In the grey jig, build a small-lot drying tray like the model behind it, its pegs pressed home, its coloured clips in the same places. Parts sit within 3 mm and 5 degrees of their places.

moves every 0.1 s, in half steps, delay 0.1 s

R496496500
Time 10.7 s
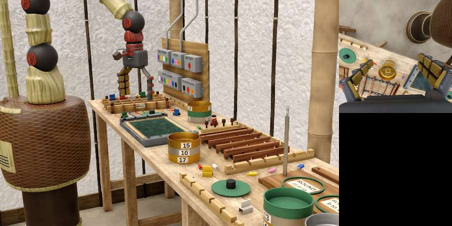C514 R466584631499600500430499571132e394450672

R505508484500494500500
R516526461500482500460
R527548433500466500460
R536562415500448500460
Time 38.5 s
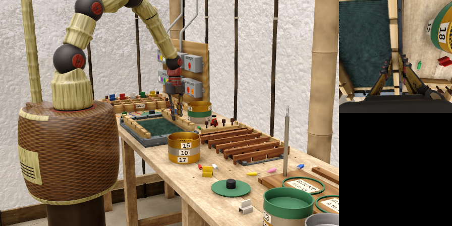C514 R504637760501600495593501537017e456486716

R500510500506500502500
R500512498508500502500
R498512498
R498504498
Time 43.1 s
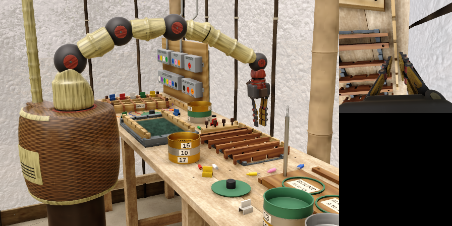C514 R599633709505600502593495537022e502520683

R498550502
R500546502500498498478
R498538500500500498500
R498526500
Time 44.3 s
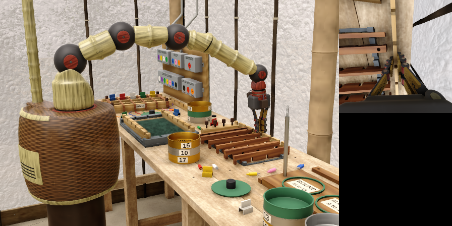C514 R600646709505600502592495538009e504530684

hold
hold
hold
R498460500
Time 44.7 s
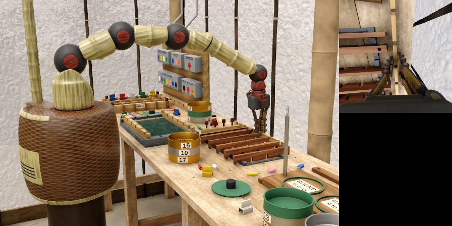C514 R599646709505600502592495538009e504530684

R496422500
R492380502
R476372505
R445388518
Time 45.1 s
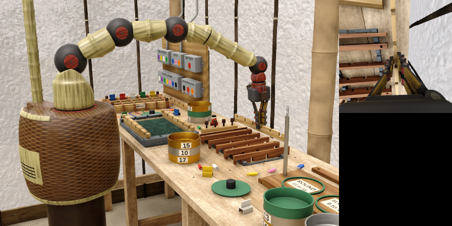C514 R599631709505600502592494538009e500515683

R411420530
R384456539498500504500
R374474543
R368488544
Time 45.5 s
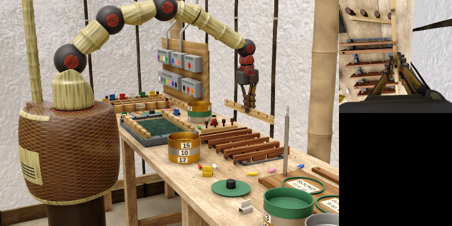C514 R581616715505600502592495538009e487494686

R366492544500500504500
R366494544
R366496544500500504500
R366496544
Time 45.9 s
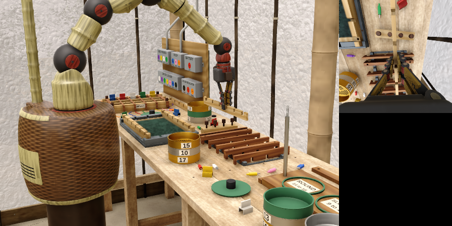C514 R555615724504600501592496538009e473480690

R366498544500502504500
R368500544
R368502544500500504500
R368502544
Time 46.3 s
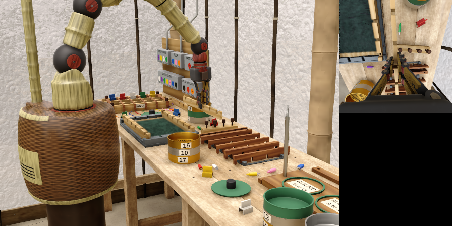C514 R532616731503600501593497537009e462474693

R366502544500500506500
R368504544
R370508542
R380530539
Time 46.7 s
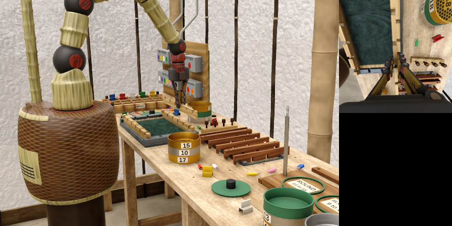C514 R505617740501600500593499537009e450468697

R396554534
R433572521
R472570511
R496546502
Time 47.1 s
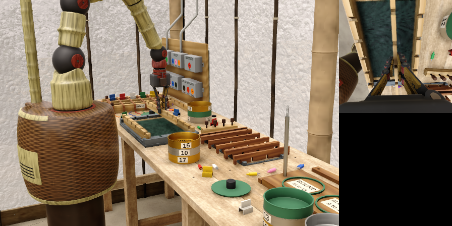C514 R485626747501600499593499537009e443470704

hold
hold
R496494496500500500500
hold
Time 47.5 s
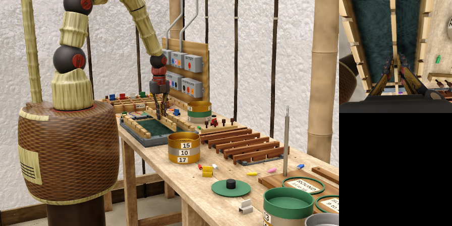C514 R484632747500600500593500537009e445474706

hold
hold
hold
R504498496
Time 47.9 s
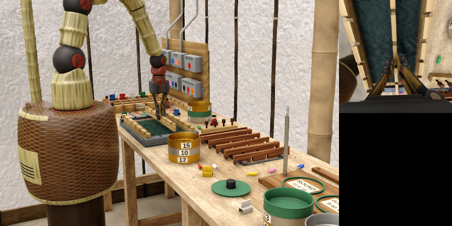C514 R484632747500600500593500537009e445474707

R504498496
R504498496
hold
hold
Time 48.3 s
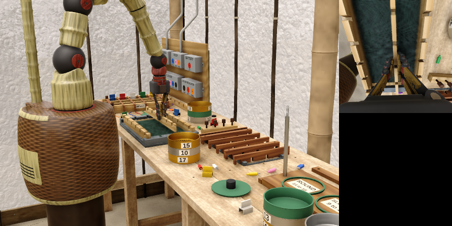C514 R485633747500600500593500537009e446474707

hold
R500496498498500500500
R500498498494500498500
R500508498494500498500
R500518498494500498500
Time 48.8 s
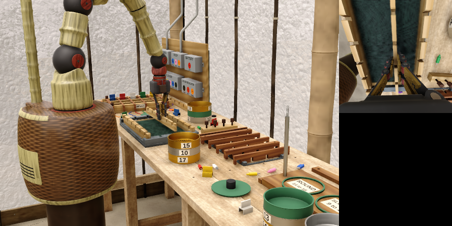C514 R485633747501600497593500537009e446475708

R498520500
R498512502
R498504502
R498500500502500500500
